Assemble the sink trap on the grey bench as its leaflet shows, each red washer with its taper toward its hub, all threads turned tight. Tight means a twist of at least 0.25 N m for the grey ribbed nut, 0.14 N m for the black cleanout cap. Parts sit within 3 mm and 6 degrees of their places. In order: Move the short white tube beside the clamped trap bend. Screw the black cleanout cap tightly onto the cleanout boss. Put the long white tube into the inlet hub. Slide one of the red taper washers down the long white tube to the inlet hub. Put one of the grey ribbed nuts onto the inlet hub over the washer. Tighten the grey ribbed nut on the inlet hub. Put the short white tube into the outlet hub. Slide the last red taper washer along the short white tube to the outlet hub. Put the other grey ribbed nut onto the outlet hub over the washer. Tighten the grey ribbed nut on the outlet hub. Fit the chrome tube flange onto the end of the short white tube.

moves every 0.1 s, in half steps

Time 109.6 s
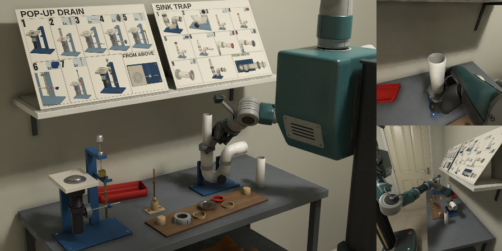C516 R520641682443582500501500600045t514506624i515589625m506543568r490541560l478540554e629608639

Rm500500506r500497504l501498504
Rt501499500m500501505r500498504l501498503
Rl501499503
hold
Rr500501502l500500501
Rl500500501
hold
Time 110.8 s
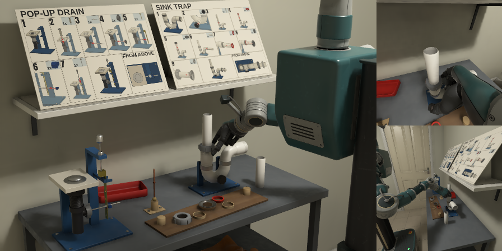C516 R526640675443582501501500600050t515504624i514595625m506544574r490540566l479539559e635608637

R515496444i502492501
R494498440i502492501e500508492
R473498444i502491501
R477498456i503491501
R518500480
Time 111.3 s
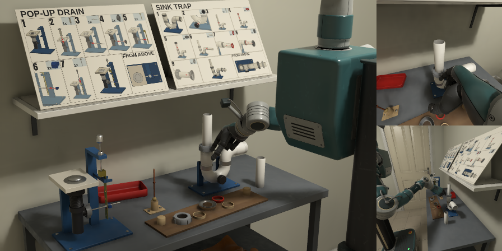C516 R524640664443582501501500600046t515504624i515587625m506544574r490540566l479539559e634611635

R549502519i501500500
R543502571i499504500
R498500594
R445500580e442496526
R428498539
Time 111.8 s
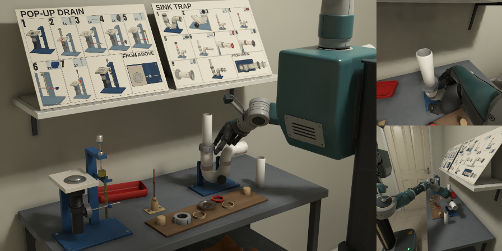C516 R525640680443582500500501600047t515504624i515589626m506544574r490540566l479539559e636607638

R460498494
R507496466
R534498455
R531498451
R515498444i501492501
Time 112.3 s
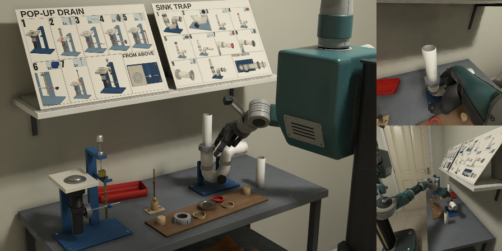C516 R528640673443582501501500600050t515504624i514594625m506544574r490540566l479539559e637608636

R492498440i501492501
R470498443i502492500e478518494
R477500454498498502500i503492501
R518500480i503495500
R551500518i501499500
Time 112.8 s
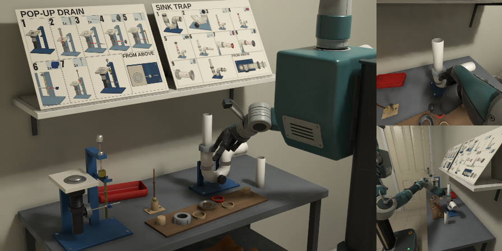C516 R525640663442582500501500600046t515504624i516585626m506544574r490540566l479539559e636611634

R542500569i499503500
R498502592i499504500
R445500580i499503500e440498526
R428498539e431508520
R460496496
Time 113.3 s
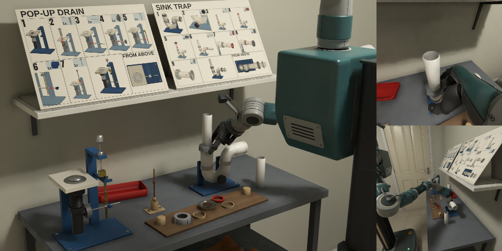C516 R522640680442582499500501600047t515504624i515589625m506544574r490540566l479539559e633607639

R506496466
R534498455
R531498449
R515498442i501492501
R492498440i501492501
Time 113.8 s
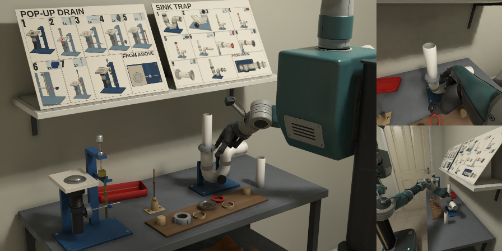C516 R528640671442582500501500600050t515504624i514594625m506544574r490540566l479539559e638609636

R471498445i502491501
R477500456e485510495
R518502478i503495501e526488499
R550502517i501499500
R542500569i499503500
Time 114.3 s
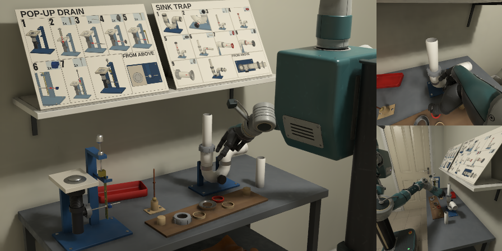C516 R530640666442582500501500600045t515504624i516585626m506544574r490540566l479539559e640609635

R498498594i499504500
R445500580
R428500539
R460498494e465506507
R506496466
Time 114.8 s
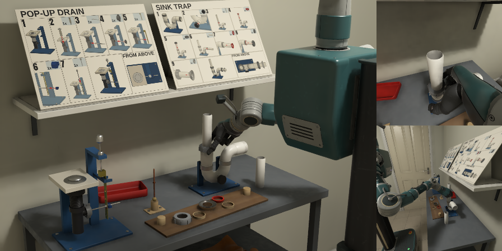C516 R522641679442582500501501600049t515504624i515592626m506544574r490540566l479539559e632608638

R534496455
R531498449i500495500
R515498442i500492500
R492498440i501492500
R470500443i502492501
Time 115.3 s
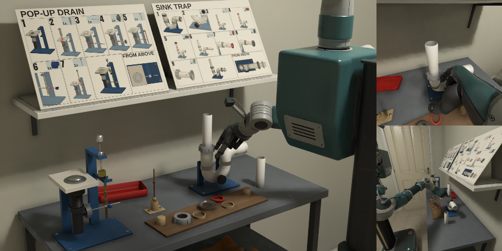C516 R527640667442582501501500600048t515504624i513590625m506544574r490540566l479539559e637609635

R477500456
R520502478i502496501e526490499
R550500496i501500500
R541498502i499503500
Ri499504500
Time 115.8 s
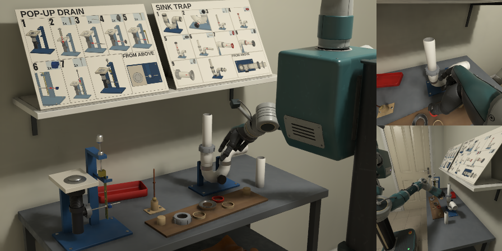C516 R531640664442582500501500600046t515504624i516587626m506544574r490540566l479539559e642608634

hold
hold
R501500545
R498502590
R464500597
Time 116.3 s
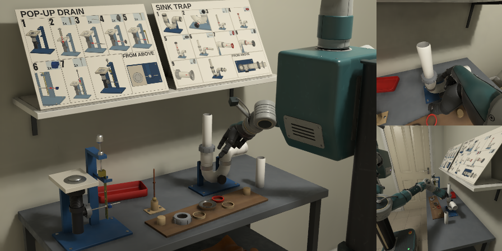C516 R531641675442582500501501600047t515504624i515589626m506544574r490540566l479539559e641607636

R431498561e427506521
R445496511
R487496476
R526498456
R535498452
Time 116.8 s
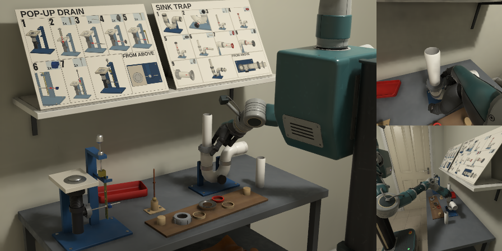C516 R525641676442582500501501600051t515504624i514596625m506544574r490540566l479539559e634608638

R524498446i501492501
R503498442i501491501
R478500443i501490501
R469500449e476516494
R500500467i504493500
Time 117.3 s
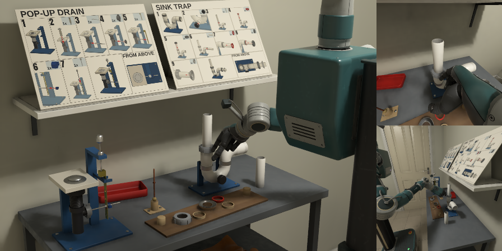C516 R525641664442582500501500600047t515504624i514588625m506544574r490540566l479539559e635611634

R542500498
R551502549i500503500
R520500590i499505500
R463500591e458490527
R428498559e427506523
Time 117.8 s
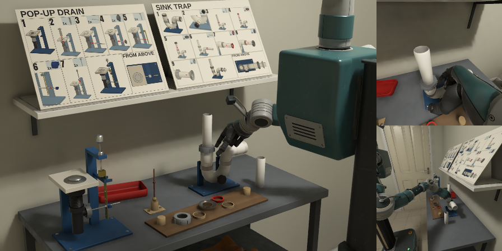C516 R527641679442581499501501600047t515504624i515589625m506544574r490540566l479539559e638606637

R445498509
R491496473
R528498456
R535498452
R522498447i500493501
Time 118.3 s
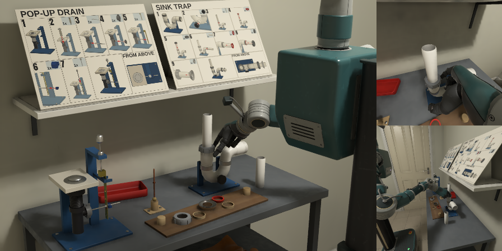C516 R527641673442582500501500600050t515504624i514595624m506544574r490540566l479539559e636608637

R503498442i501492501
R478500441i501491501e484514493
R469500447
R500500467i503493501
R542500498i502496501
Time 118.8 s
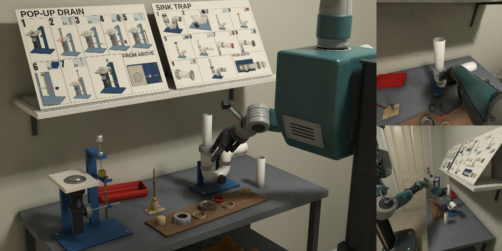C516 R524641663442582500501501600046t515504624i515586625m506544574r490540566l479539559e635611634

R551500549i500502500
R520500590i500504500
R465500591i499504500e460490526
R428498559e427506523
R445498511
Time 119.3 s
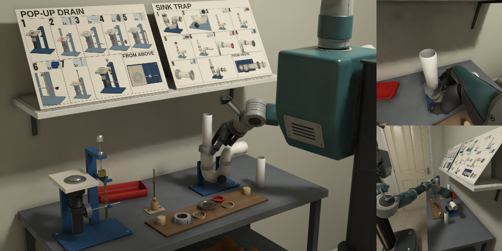C516 R525641680442582499500501600047t515504624i515589626m506544574r490540566l479539559e634607638

R489498474
R526498456
R535498452i500497500
R524498446i501492500
R502498440i501491500
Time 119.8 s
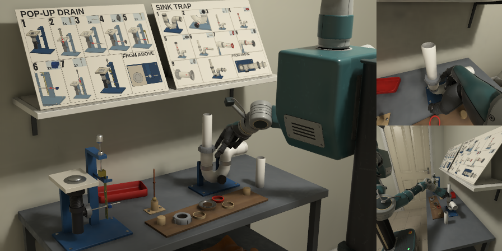C516 R528641672442582500501500600050t515504624i514594625m506544574r490540566l479539559e638608636

R478498441
R469498447i503493501e475516495
R502500469i503495501e508498498
R542502498e549476500
R551502549i500502500e551466510
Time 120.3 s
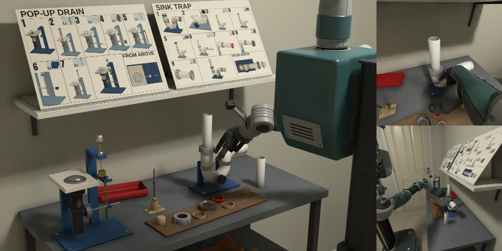C516 R529641664442582500501500600045t515504624i516585625m506544574r490540566l479539559e639609634

R520500588i499504500e514470520
R465500591i499504500e460492524
R428498559
R445498511
R489496474
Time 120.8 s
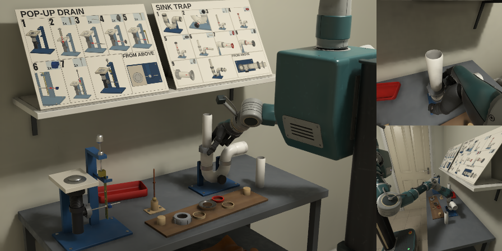C516 R522641679442582499500501600048t515504624i515590625m506544574r490540566l479539559e632608639

R526498456
R535498452
R522498447i501492501
R502498440i501491501
R480500441i501491501e486514493
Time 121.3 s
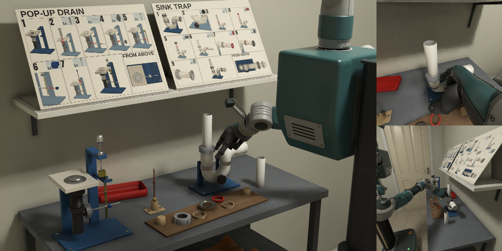C516 R528641668442582501502500600049t515504624i513592625m506544574r490540566l479539559e638609635

R469500447i502491501
R500500469
R538500486i503494501
R542500496
R522498498i500502500
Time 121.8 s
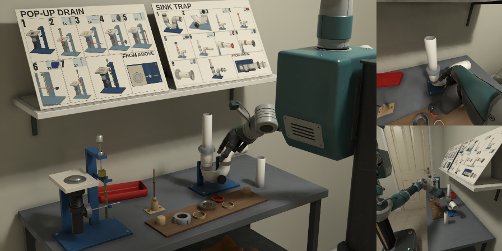C516 R530641663442582500501500600045t515504624i516585626m506544574r490540566l479539559e641609634

Ri499504499
hold
Ri500502500
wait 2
R502500500
R502500500
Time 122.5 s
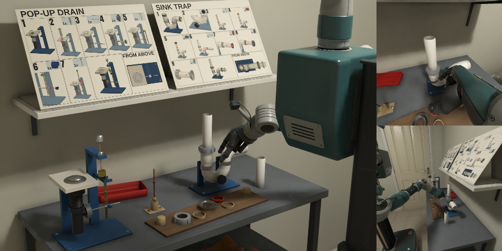C516 R531641663442582500500501600047t515504624i515589626m506544574r490540566l479539559e642609634

hold
hold
hold
R501500547
R498500590
R464498595e459486529
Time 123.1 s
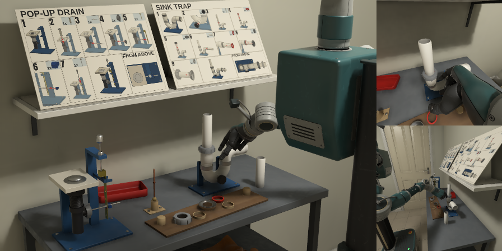C516 R531642672442582500501501600047t515504624i515589626m506544574r490540566l479539559e642607636

R430498559
R445496511
R489498476
R526498458
R533498451
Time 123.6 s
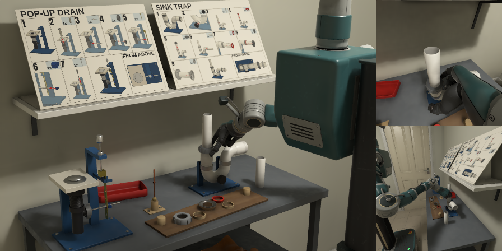C516 R525642677442582500501501600050t515504624i515595625m506544574r490540566l479539559e635608637

R522498447i500493500
R502500440i500490501
R480498441i501491501e486514493
R471500447i502493501
R499500465i504489502
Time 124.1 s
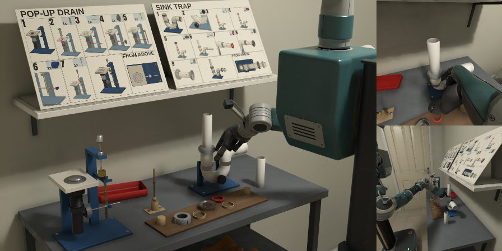C516 R527642666443582502503500600053t515504624i511601623m506544574r490540566l479539559e636611635

R532500487i506483503
R538500535i506478503
R521498584i501491501
R483500597i499503500e477478527
R454500576i498506500e450494524
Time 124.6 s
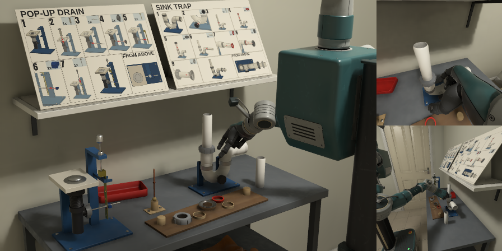C516 R531642675442582500501501600045t515504624i517583626m506544574r490540566l479539559e640606637

R444500538
R453498507
R474498493i500501500
Rt500503500i500499500
Rt500505500i500496500
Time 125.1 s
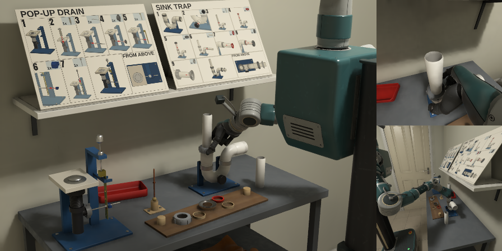C516 R521642682442582500500501600047t515504624i515589626m506544574r490540566l479539559e630608639

hold
Rt500505500i500496500
Rt499504500i500496500
Rt499504500i500496500
R500498498t500504500i500496500
Ri500496500
Rt500503500i500495500
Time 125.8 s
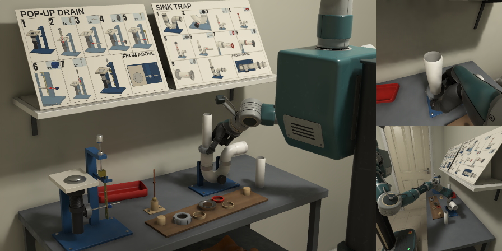C516 R521642682442582500501501600034t515513624i515580626m506544574r490540566l479539559e631608639

Rt500499500i500495500
Rt501508499i501491499m500500499r500500499l500500499
Rt502518498i502483497m500500497r500500497l500500497
Rt502527495i503475494l501500497
R499498496m500500497r500500497
Rt502528494i502473493m500500497r500500497l501501498
Rm500500497l501501498
